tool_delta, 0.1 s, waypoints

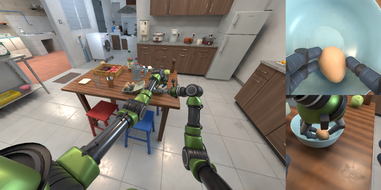R 205 423 622, -6 44 90, 96 -21 17, 126, tips 0 -75 146, 12 74 147, -12 74 147. L 163 501 759, -5 91 41, 95 -8 29, 34, tips 0 25 145, 12 -25 146, -12 -26 147. Head 13 38. Camera 554, 0 61 79, 100 0 0

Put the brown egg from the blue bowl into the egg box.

R500500500500500500500t500500500 L523495455499504513486t500494498i500504499m500507498 E500501
